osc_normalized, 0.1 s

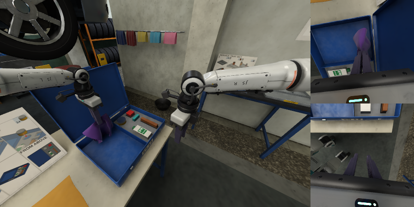R 420 -157 168, 0 0 -100, 66 -75 0, 32. L 587 239 147, 0 0 -100, 64 77 0, 4. Base. Camera 157 -11 559, 80 -11 -59, -13 -99 0

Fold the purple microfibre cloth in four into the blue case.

[0.000, 0.000, 0.000, 0.000, 0.000, 0.000, 0.50, -0.054, -0.070, -0.042, 0.000, 0.000, 0.000, 0.98, 0.000, 0.000, 0.000]
